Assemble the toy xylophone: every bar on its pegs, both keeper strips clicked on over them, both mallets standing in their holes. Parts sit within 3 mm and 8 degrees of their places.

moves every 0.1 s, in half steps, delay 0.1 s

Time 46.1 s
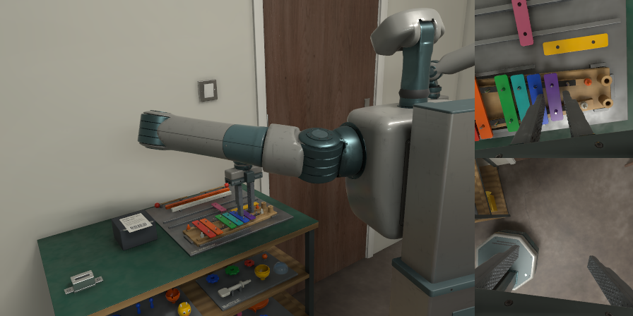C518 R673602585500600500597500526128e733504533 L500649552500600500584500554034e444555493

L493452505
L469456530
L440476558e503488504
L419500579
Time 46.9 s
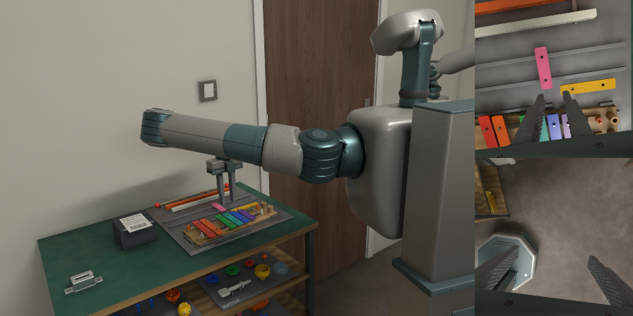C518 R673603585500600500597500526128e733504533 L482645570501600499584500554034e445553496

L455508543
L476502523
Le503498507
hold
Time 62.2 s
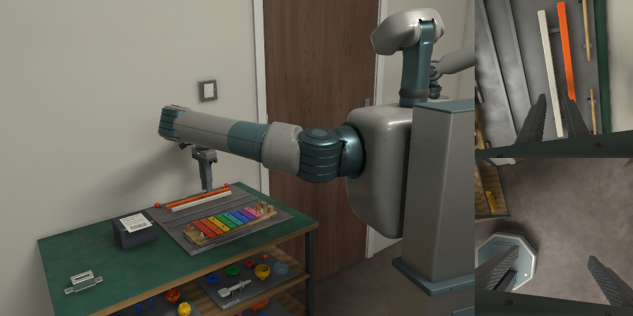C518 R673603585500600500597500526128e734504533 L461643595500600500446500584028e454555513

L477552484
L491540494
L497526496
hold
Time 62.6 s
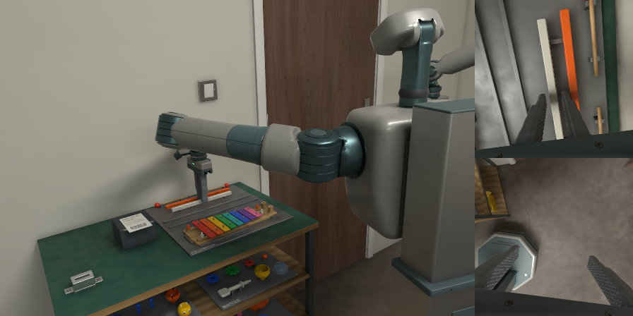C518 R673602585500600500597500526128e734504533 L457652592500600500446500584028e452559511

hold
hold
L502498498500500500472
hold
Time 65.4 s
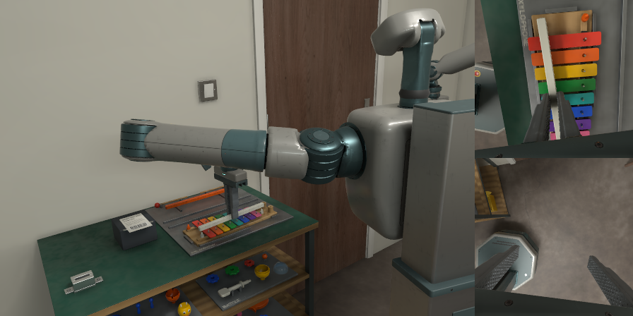C518 R673602585500600500597500526128e733504533 L489644536500600500440500580013e438556471

hold
L500504498
L500510500502500502500
L500514500
L502514498
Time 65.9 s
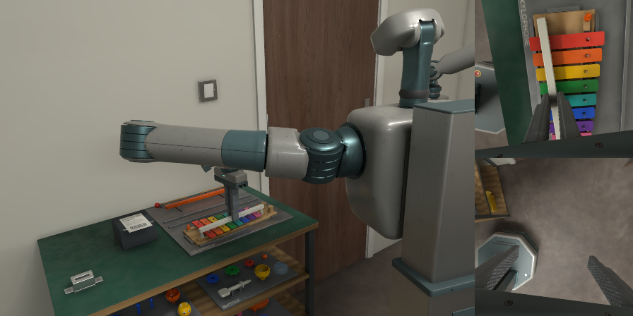C518 R673602585500600500597500526128e733504533 L489645535500600500440500580013e438556471

L502512498
L500510498
hold
hold
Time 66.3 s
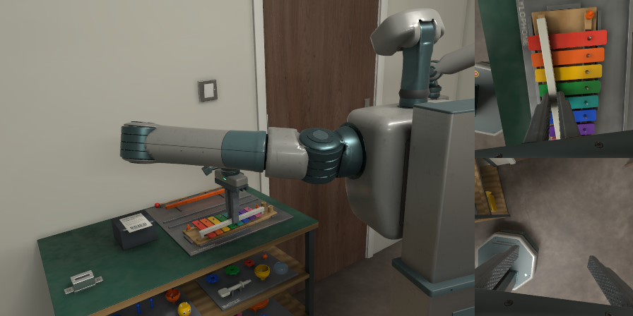C518 R673602585500600500597500526128e733504533 L489648535500600500440499580013e438557471

hold
L500508498
L502514498
L502520498
L500524498
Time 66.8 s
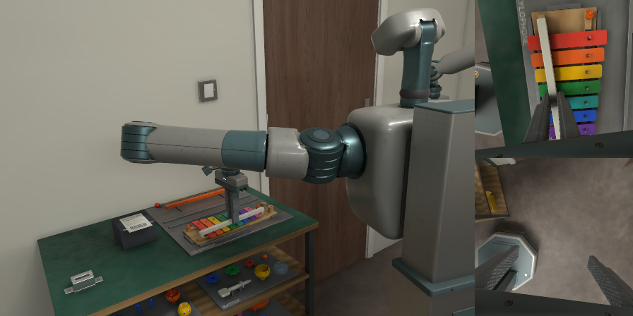C518 R673602585500600500597500526128e733504533 L489648535499600501440499580013e438557471

L500524498
hold
hold
hold
L500514498
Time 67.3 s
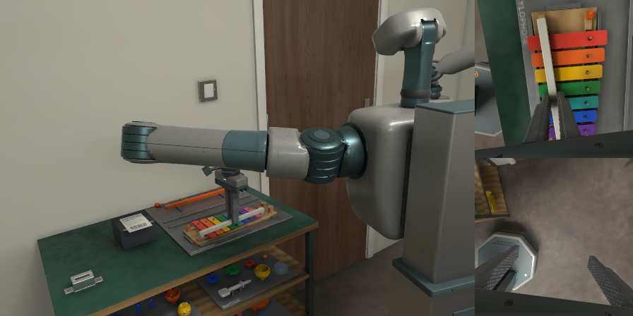C518 R673603585500600500597500526128e733504533 L489648535499600501440499580013e438557471

L502506498
L502500500
L502494500
hold
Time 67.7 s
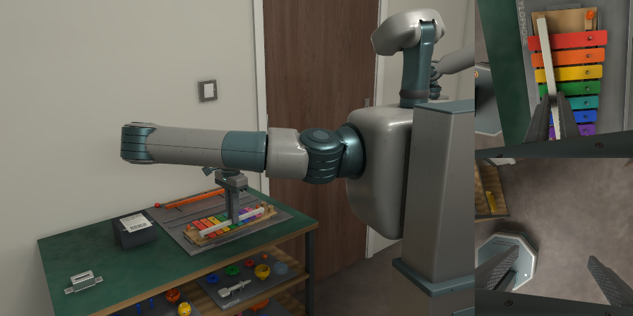C518 R673603585500600500597500526128e733504533 L489648535499600501440499580013e438558471

hold
L502494498
hold
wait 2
L500498500
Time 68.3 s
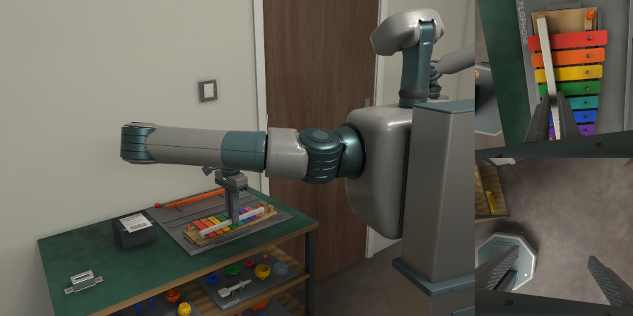C518 R673602585500600500597500526128e733504533 L489648535500600500440500580013e438557471

L500500500
hold
L502500498
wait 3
L502500498500500498515
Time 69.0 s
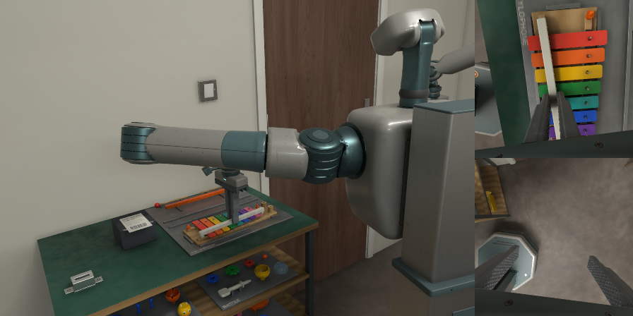C518 R673602585500600500597500526128e733504533 L489648535499600501440499580013e438558471

hold
hold
hold
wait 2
L500476498
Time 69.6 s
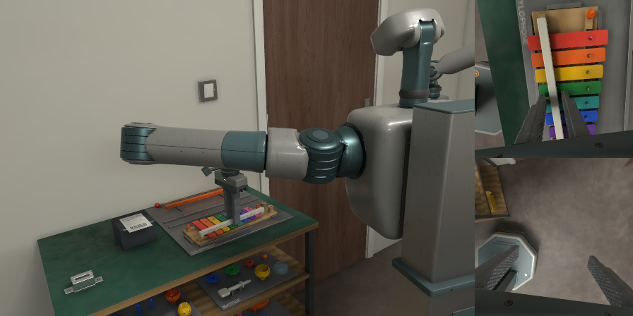C518 R673602585500600500597500526128e733504533 L489648535500600500440500580028e438558471

L498454502e501476496
L490444531e505472513
L478454563500502502500e510468539
L469472592
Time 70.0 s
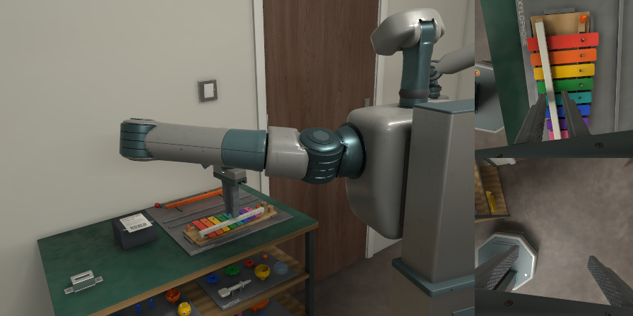C518 R673602585500600500597500526128e733504533 L488641538500600501440499580028e438555471

L462488607500504500500
L460498611
L458500612
L458500612502502502500e528492582
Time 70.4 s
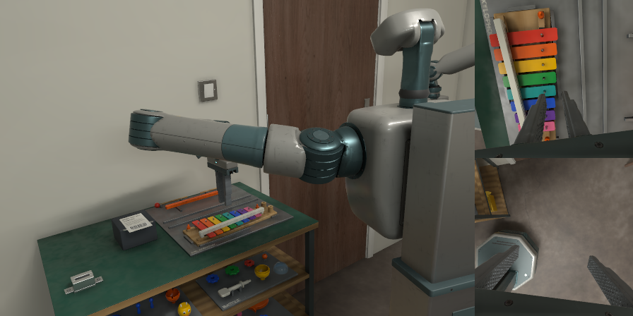C518 R673603585500600500597500526128e733504533 L481639557501600500442500581028e441552482

L458500612502504502500e533492585
L459500614e537494589
L459502614502504502500
L459502614
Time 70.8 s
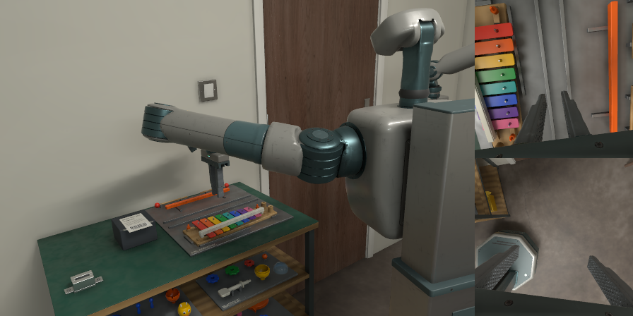C518 R673602585500600500597500526128e733504533 L473639578501600500443501582028e446550497

L460502611502502502500
L460500610502502502500
L462502601
L470500579502502502500
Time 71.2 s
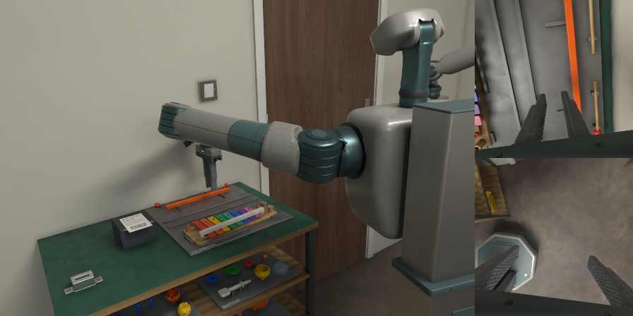C518 R673602585500600500597500526128e733504533 L466640598501600500445501583028e454553513

L480500553
L489498527502502502500
hold
hold
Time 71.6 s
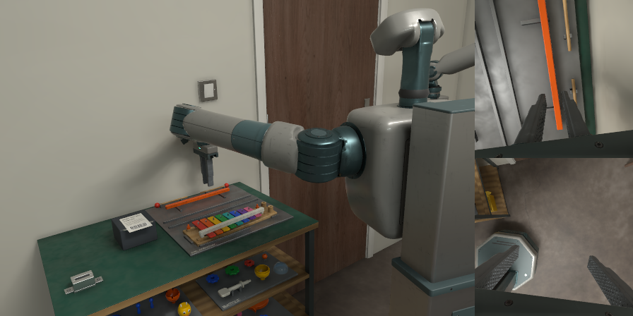C518 R673603585500600500597500526128e734504532 L463640607501600500445500584028e461556523

hold
hold
L491504494
L479512486
L458524471
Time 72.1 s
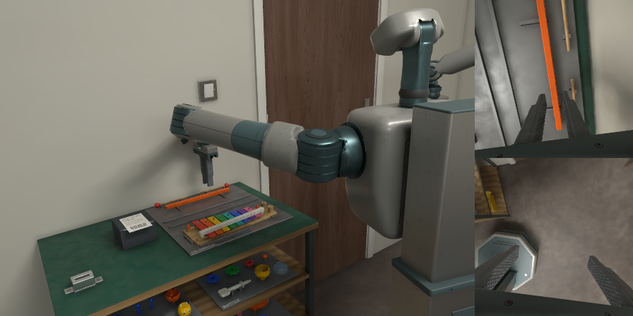C518 R673603585500600500597500526128e734504532 L462640607500600501446499584028e461556523

L444536462
L450548465
L467552478e493526497
L486544489
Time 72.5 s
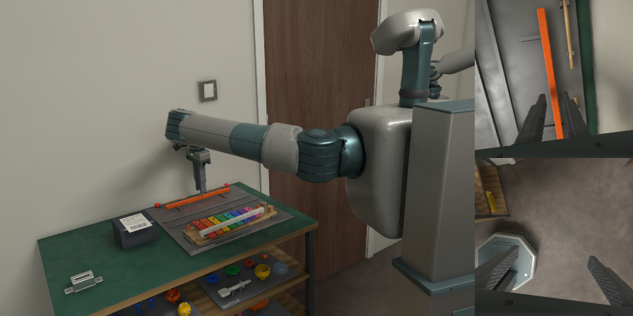C518 R673602585500600500597500526128e734504532 L454646602500600501446500584028e457559518

L495528497
hold
hold
hold
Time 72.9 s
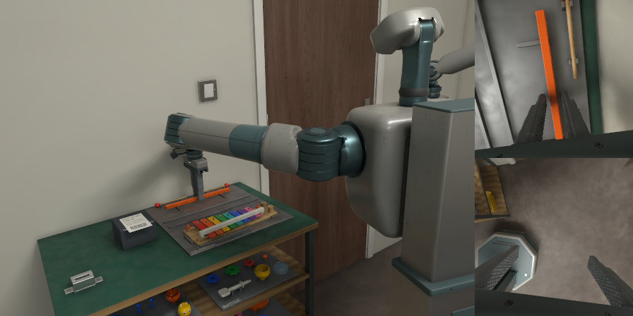C518 R673603585500600500597500526128e734504533 L452653601500600501446500584028e457562518

L502498498498500500472
hold
hold
hold
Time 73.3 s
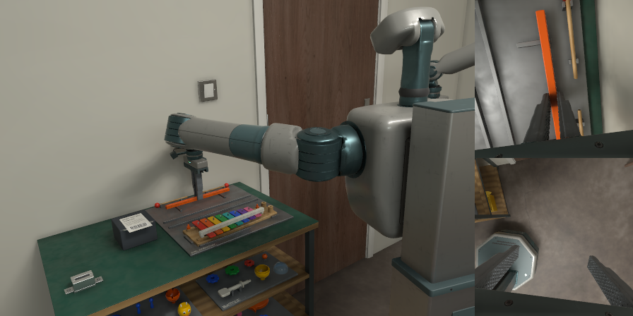C518 R673602585500600500597500526128e734504533 L452653601500600500446500584013e457562519

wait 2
L500474498
L502450491
L516434468502502502500
L533440437
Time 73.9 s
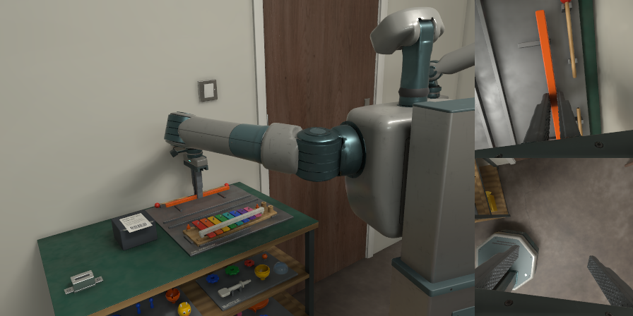C518 R673603585500600500597500526128e734504533 L452649601500600500446500584013e457560518

L547460407500504500500
L555480392498504498500e458476418
L559494385498504498500e462482420
L561500384497504496500
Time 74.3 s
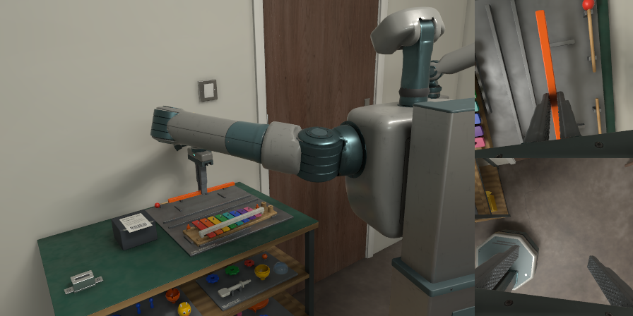C518 R673602585500600500597500526128e734504533 L460642587499600501447498585013e449554504

L563500384497504496500
L561500382498504498500
L559500385498504498500
L557502393498504498500e479506435
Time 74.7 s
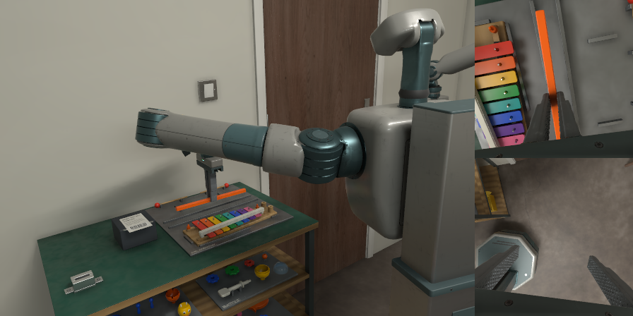C518 R673602585500600500597500526128e734504533 L470642567499600501450499586013e443553489

L543510418e488504458
L528516446498502498500
L515512473
hold
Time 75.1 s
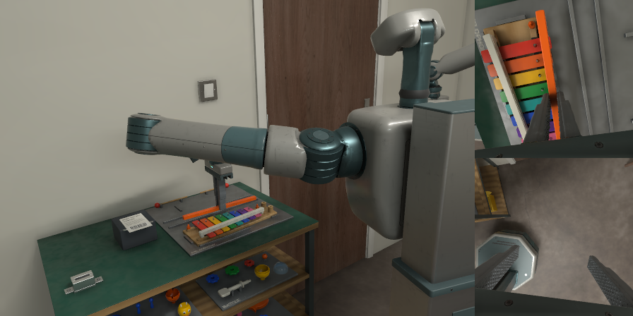C518 R673602585500600500597500526128e733504533 L479643552500600501451499587013e440554479

L503500495
hold
hold
L506502489
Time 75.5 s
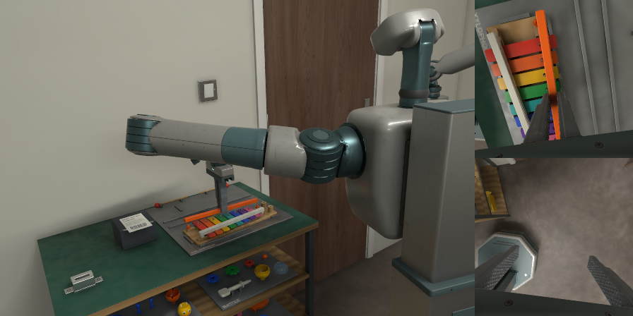C518 R673602585500600500597500526128e733504533 L479644551500600500451500587013e440554479

L511506482
L511512482
L506514491502500500500
L503516495
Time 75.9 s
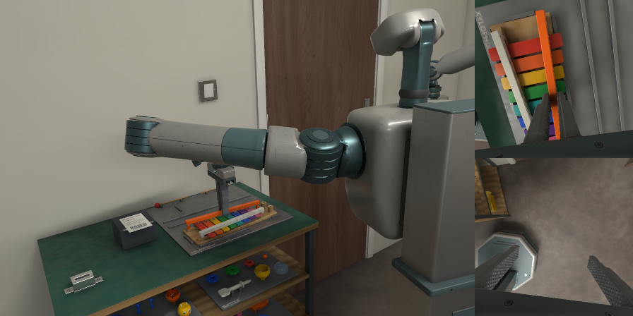C518 R673602585500600500597500526128e733504533 L481646548500600500451500587013e440555478

L500514498
L500508498
hold
hold
L500508498
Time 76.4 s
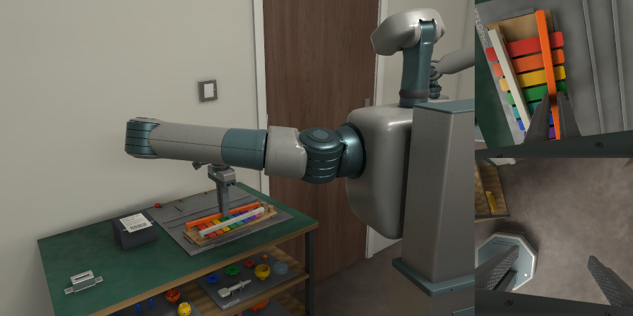C518 R673602585500600500597500526128e733504533 L481648548500600501452500588013e439556478

L500514498
L500520498
L500524498
hold
hold
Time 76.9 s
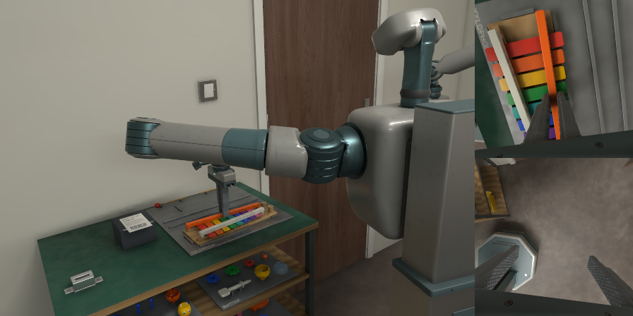C518 R673602584500600500597500526128e733504533 L481648548500600501452499588013e439556478

hold
L502514498
L502506498
L502500498
L502494498
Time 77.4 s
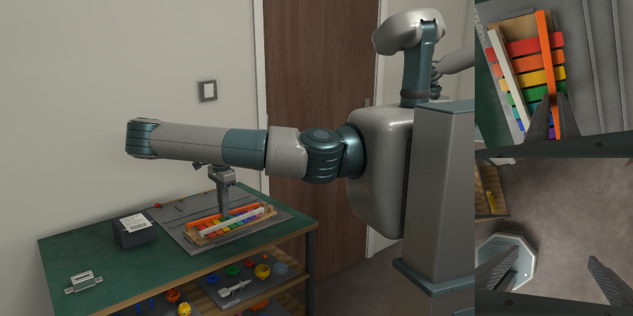C518 R673603585500600500597500526128e733504533 L481648548500600501452499588013e439556478

hold
hold
hold
L502496500
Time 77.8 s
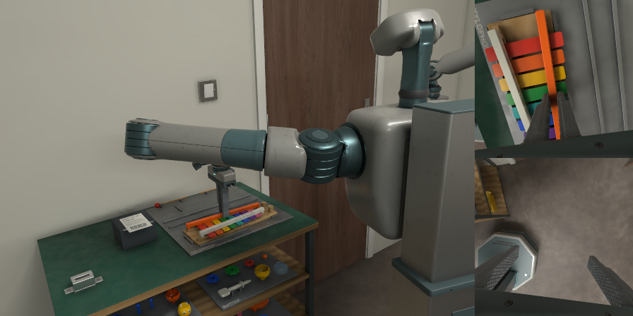C518 R673602585500600500597500526128e733504533 L481648548500600501452499588013e439556477

L502498500
hold
hold
L500498498500500500515
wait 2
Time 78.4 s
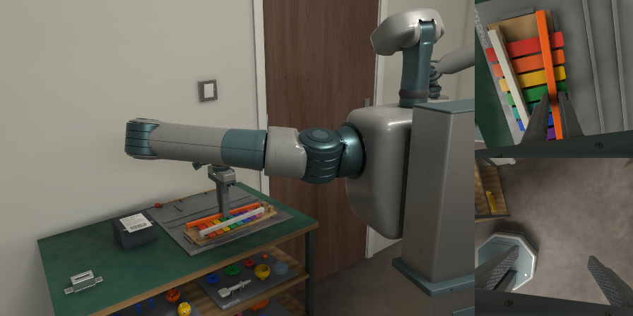C518 R673602585500600500597500526128e733504533 L481648548500600501452499588028e439556478

L502500498
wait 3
L500472498
L494450503502500500490
L468446524509500492500e494488471
